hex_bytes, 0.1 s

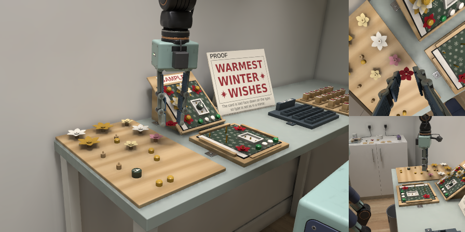R 4 277 771, -1 100 0, 95 1 32, 33. Base. Camera 363, 1 34 94, 100 -4 0

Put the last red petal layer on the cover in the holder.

8439478278077FC897CCA800800800
